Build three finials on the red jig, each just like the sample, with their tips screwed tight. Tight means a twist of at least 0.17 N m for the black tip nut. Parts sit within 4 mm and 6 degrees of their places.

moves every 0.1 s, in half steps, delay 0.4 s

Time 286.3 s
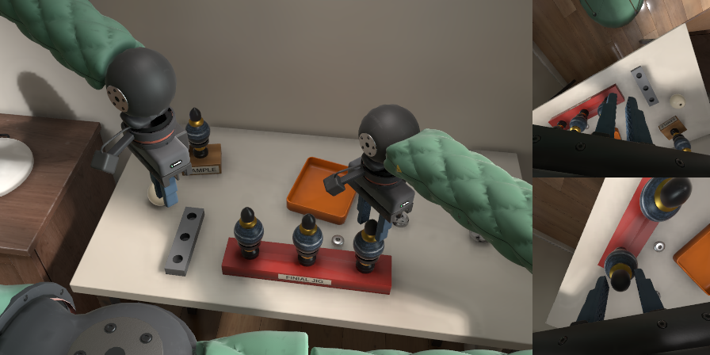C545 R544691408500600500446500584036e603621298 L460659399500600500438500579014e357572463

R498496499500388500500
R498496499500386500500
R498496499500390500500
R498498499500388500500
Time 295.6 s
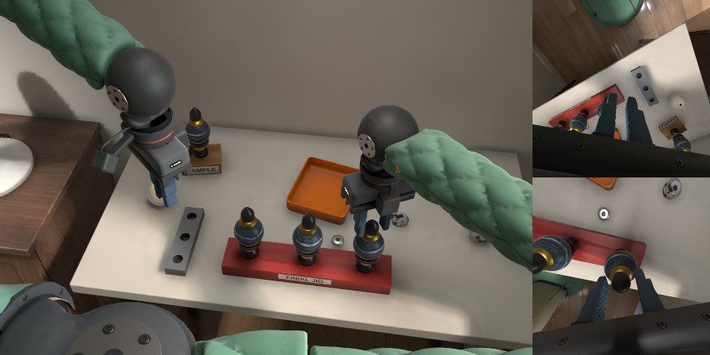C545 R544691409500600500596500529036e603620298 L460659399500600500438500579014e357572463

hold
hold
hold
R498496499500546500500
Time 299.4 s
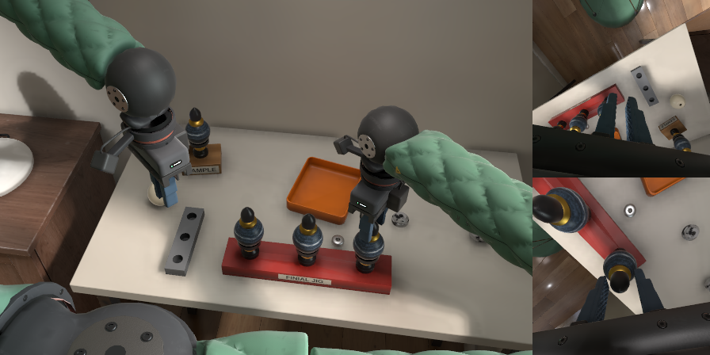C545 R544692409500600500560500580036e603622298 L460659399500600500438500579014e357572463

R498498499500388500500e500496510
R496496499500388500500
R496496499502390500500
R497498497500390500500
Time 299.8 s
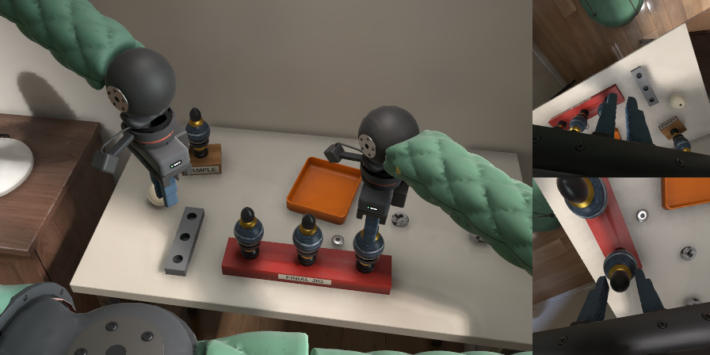C545 R544692408500600500533500594036e603622298 L460659399500600500438500579014e357572463

R500496498500390500500
R498496499500388500500
R498496499502390500500e500496508
R498496499502388500500
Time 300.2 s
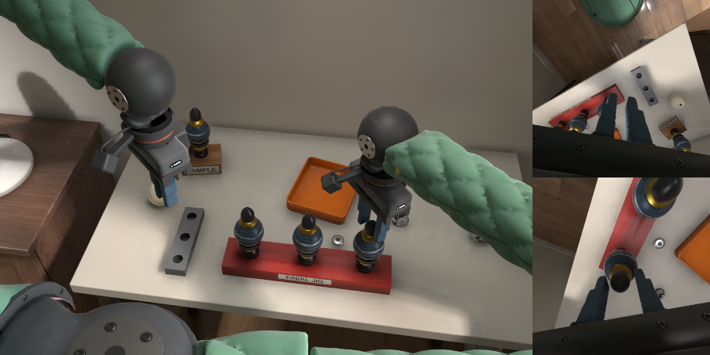C545 R544692408500600500446500584036e603621298 L460659399500600500438500579014e357572463

R498496499500388500500
R496498499500390498500
R498496499500390500500
R498496499500388500500e501498506
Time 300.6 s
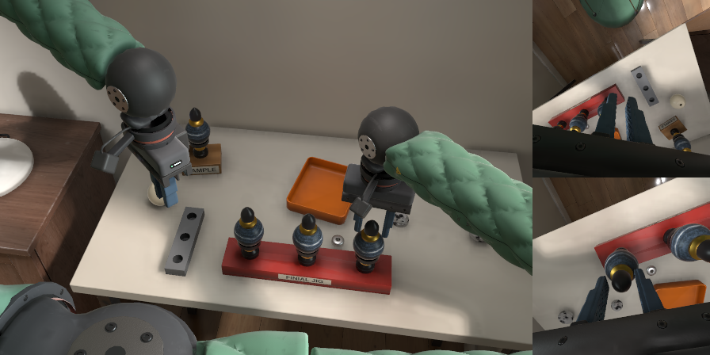C545 R544692408500600500404500529036e603621298 L460659399500600500438500579014e357572463

R498496499500390500500
R498496499500390500500
R498498499500388500500
R498498499500390500500
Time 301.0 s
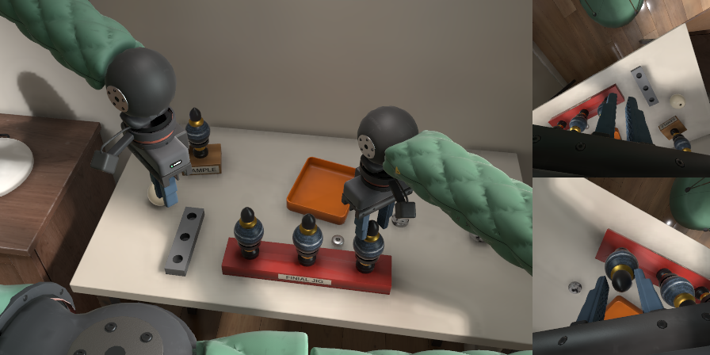C545 R544692408500600500419500442036e603622298 L460659399500600500438500579014e357572463

R498496499500390500500e500496510
R498496499500388500500
R498496499500390500500
R498496499500390500500
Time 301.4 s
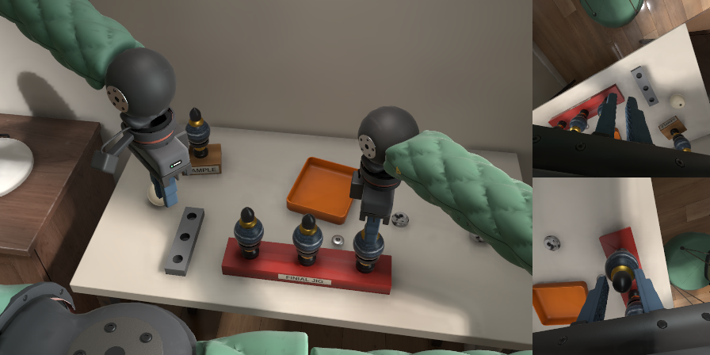C545 R544692408500600500476500403036e603621298 L460659399500600500438500579014e357572463

R498496499500390500500
R498498499500392500500e502496508
R498498499500388500500
R498494500502390500500
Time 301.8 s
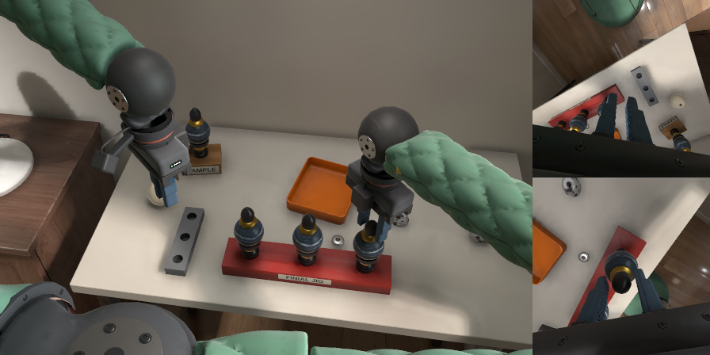C545 R544692408500600500554500416036e603621298 L460659399500600500438500579014e357572463

R496496499502396500500
R498496499500432498500
R498498499
hold
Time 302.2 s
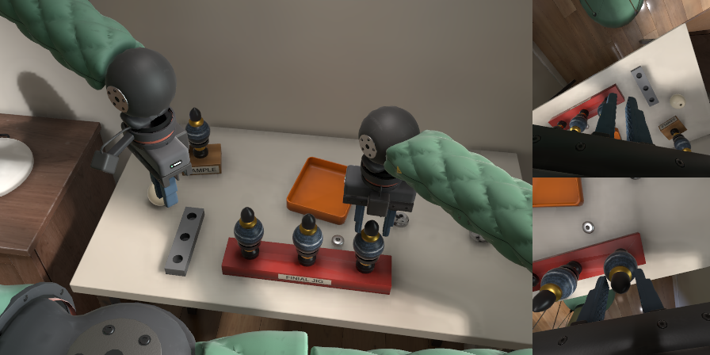C545 R544692408500600500599500490036e603620298 L460659399500600500438500579014e357572463

R498496499500500500478
hold
hold
hold
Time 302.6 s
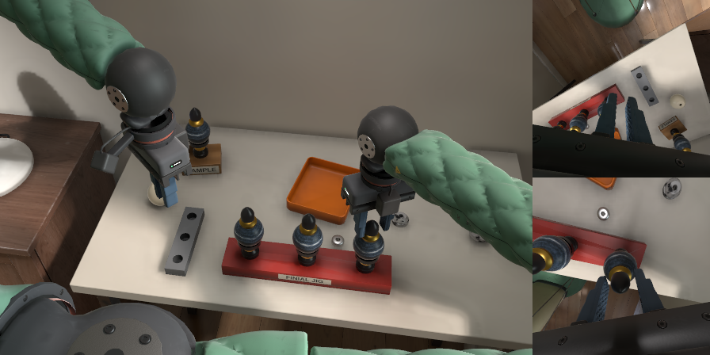C545 R544692409500600500596500529036e603621298 L460659399500600500438500579014e357572463

hold
hold
R498498499500546500500
R498498499500590500500e500498510
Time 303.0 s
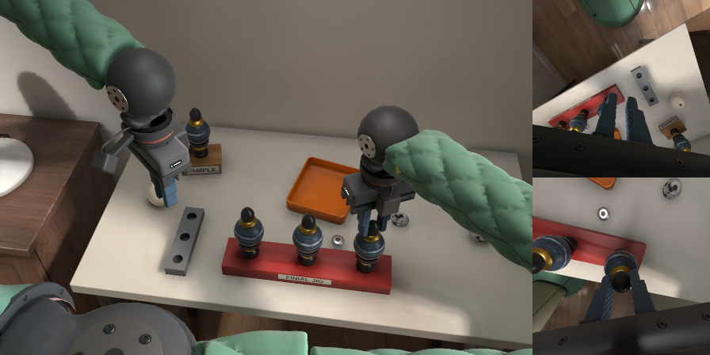C545 R544692409500600500596500529024e603621298 L460659399500600500438500579014e357572463

R498498499500610500500
R498498499502610500500
R496498499502612500500
R496498499500610502500
R498498499500610502500e500500508
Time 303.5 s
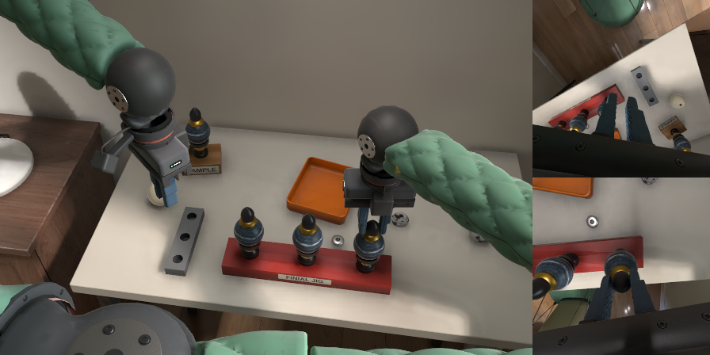C545 R544692408500600500599500488024e603620298 L460659399500600500438500579014e357572463

R498498499502614500500
R498498499502612500500
R496498499502610500500
R498498499502612500500
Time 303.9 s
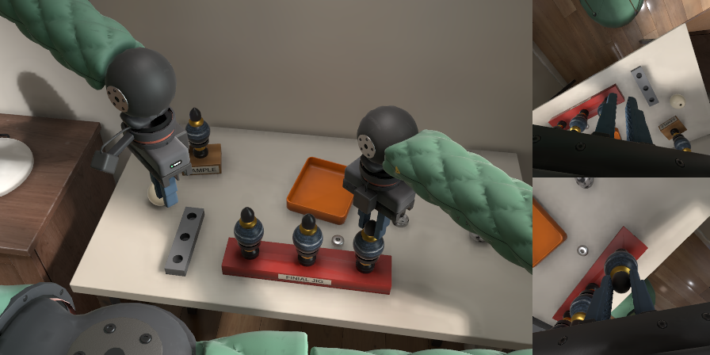C545 R544692408500600500560500420024e603621298 L460659399500600500438500579014e357572463

R498498499500614500500e500496510
R498498499500614500500
R496498501502612500500
R498498499502612500500
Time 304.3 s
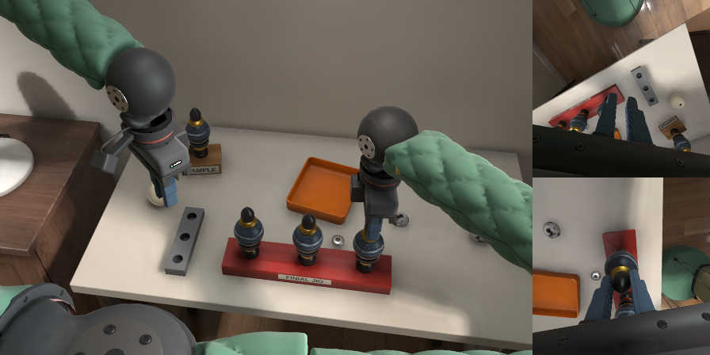C545 R544692408500600500484500401024e603621298 L460659399500600500438500579014e357572463

R498496499502612500500
R498496499500610500500
R498498500500610500500e500500510
R498496500500612500500
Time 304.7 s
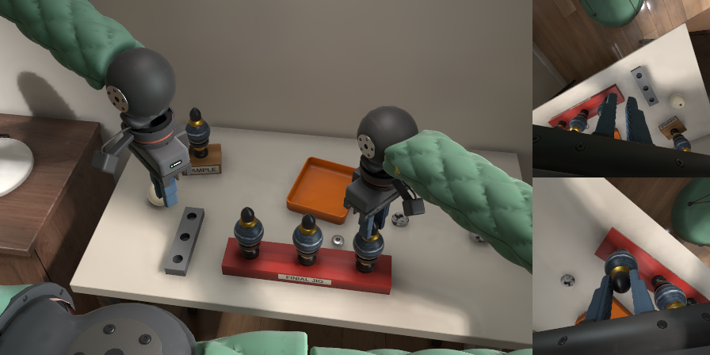C545 R544692408500600500417500445024e603621298 L460659399500600500438500579014e357572463

R498496499502610500500
R498496499502598500500
R498496499500584500500
R498496499500576500500
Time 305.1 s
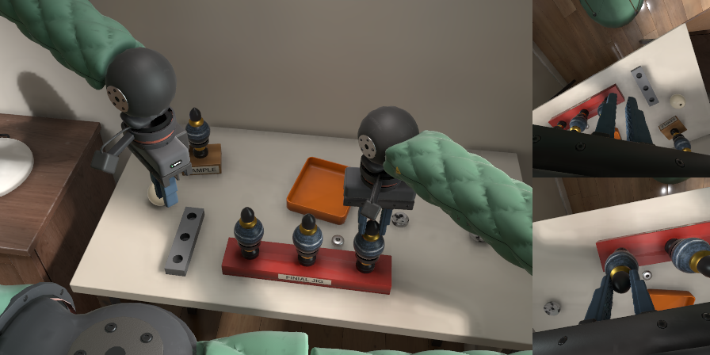C545 R544692408500600500402500521024e603621298 L460659399500600500438500579014e357572463

R496498499500574500500e502498508
R496498499500572500500
R496496499500572500500
R498496499500574500500
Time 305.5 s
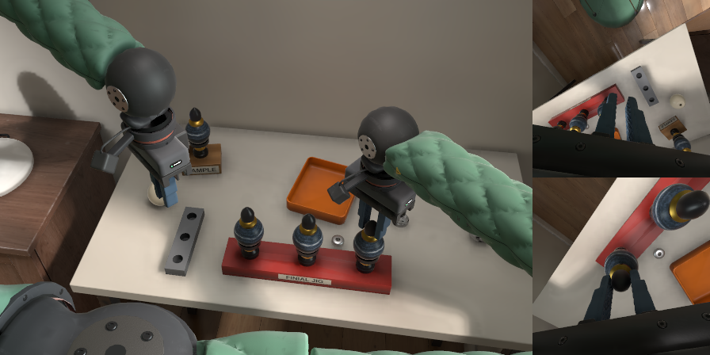C545 R544692408500600500436500577025e603622298 L460659399500600500438500579014e357572463

R498496500500570500500
R498496500500544500500
R498498499502516500500
hold
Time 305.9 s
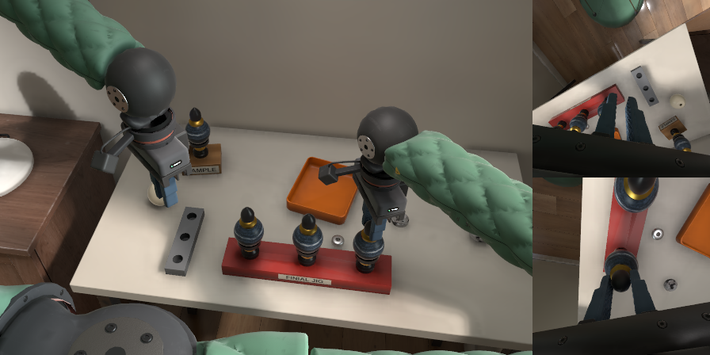C545 R544692408500600500476500597025e603622298 L460659399500600500438500579014e357572463

hold
R496498499500500500516
hold
hold
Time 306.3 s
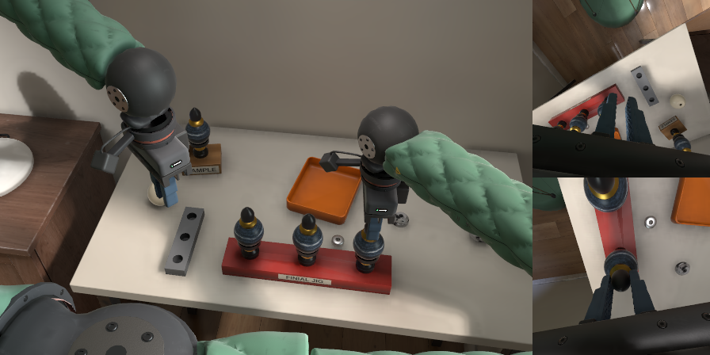C545 R544692408500600500509500600024e603622298 L460659399500600500438500579014e357572463

R498496499
R500492498
R499470496
R503444495
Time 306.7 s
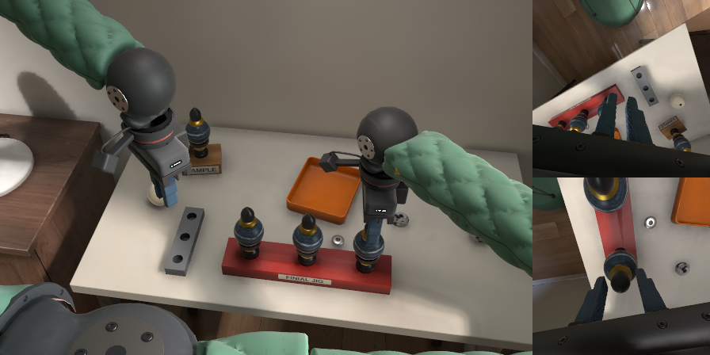C545 R544692408500600500509500600040e603622298 L460659399500600500438500579014e357572463

R514420488
R528408479
R544414469
R554424462
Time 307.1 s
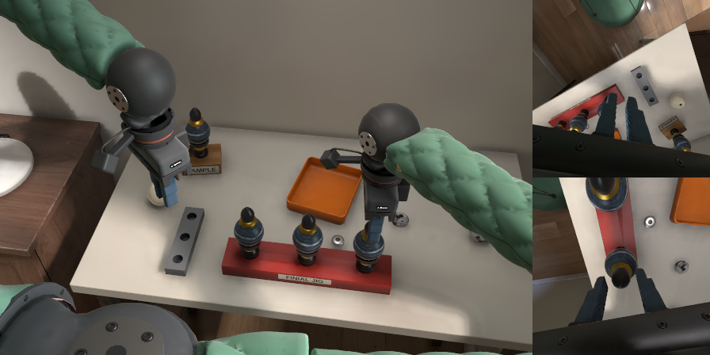C545 R544689408500600500509500600040e603622297 L461659399500600500438500579014e357572463

R552446462
R542462469
R520482483
hold
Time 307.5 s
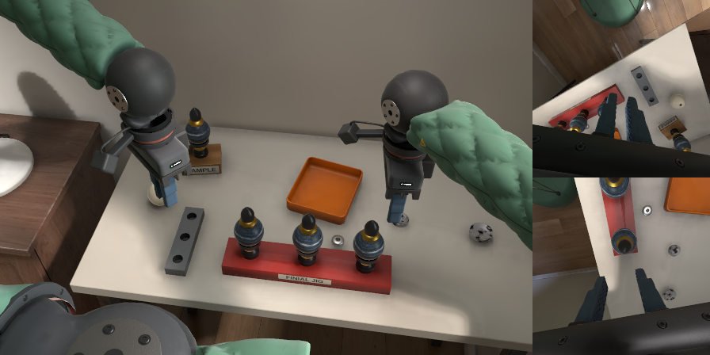C545 R550673404500600501509499600040e603618289 L460659399500600500438500579014e357572463

hold
hold
R498496499 L498496499500500500526
hold
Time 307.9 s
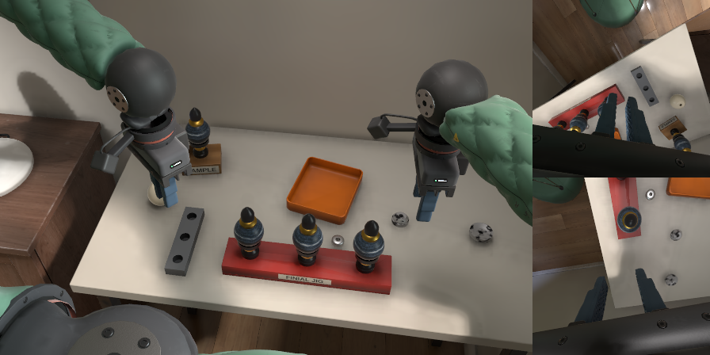C545 R559665398500600501509499600040e601617279 L460659399500600500438500579014e357572463

hold
hold
hold
hold
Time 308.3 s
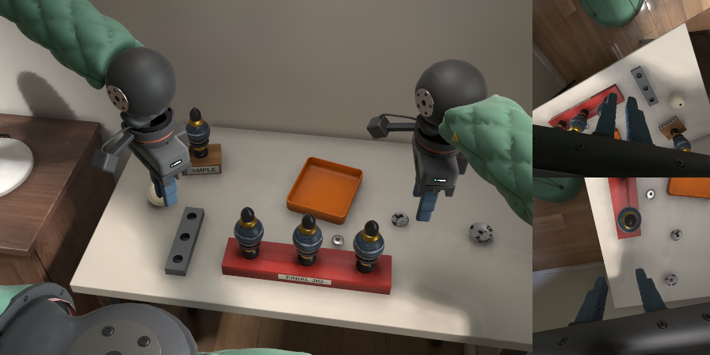C545 R559665398500600500509500600040e601617279 L460659399500600500438500579014e357572463

hold
hold
L497498497
hold
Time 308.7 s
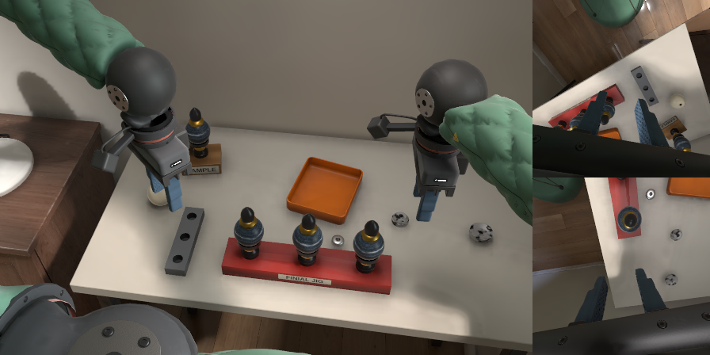C545 R559665398500600500509500600040e601617279 L460659399500600500438500579040e357572463

L495498497
L493498498
hold
hold
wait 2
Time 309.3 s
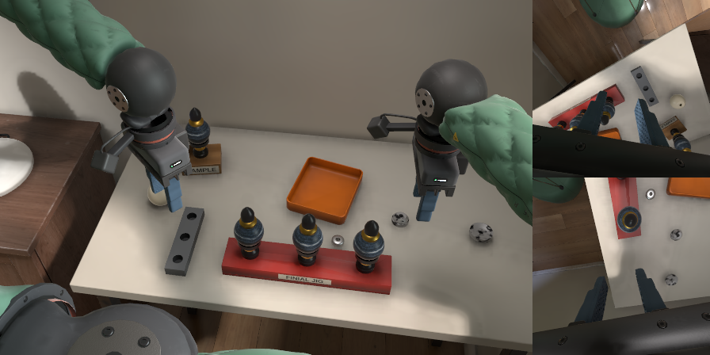C545 R559665398500600500509500600040e601617279 L460659399500600500438500579040e357572463

hold
hold
hold
hold
